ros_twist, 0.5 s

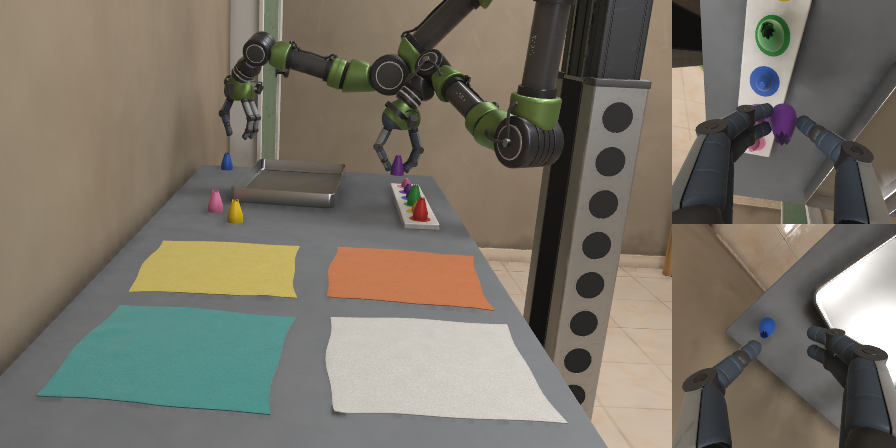R 717 -335 108, 0 1 -100, -82 58 1, 50, tips 0 -34 145, 12 33 146, -12 33 146. L 306 -69 88, 0 1 -100, 99 14 0, 25, tips 0 22 145, 12 -20 146, -12 -21 147. Base. Camera 490 1510 397, -3 -96 -28, -100 1 5

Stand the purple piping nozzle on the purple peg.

right_twist: {linear: {x: 0.000, y: -0.001, z: 0.000}, angular: {x: 0.00, y: 0.00, z: 0.00}}
right_gripper: {position: 0.050}
right_thumb: {thumb_x: 0.000, thumb_y: 0.000, thumb_z: 0.000}
right_index: {index_x: 0.000, index_y: 0.000, index_z: 0.000}
right_middle: {middle_x: 0.000, middle_y: 0.000, middle_z: 0.000}
left_twist: {linear: {x: -0.050, y: -0.054, z: -0.026}, angular: {x: 0.00, y: 0.00, z: 0.00}}
left_gripper: {position: 0.022}
left_thumb: {thumb_x: 0.000, thumb_y: 0.000, thumb_z: 0.000}
left_index: {index_x: 0.000, index_y: 0.000, index_z: 0.000}
left_middle: {middle_x: 0.000, middle_y: 0.000, middle_z: 0.000}
cmd_vel: {linear: {x: 0.000, y: 0.000}, angular: {z: 0.000}}
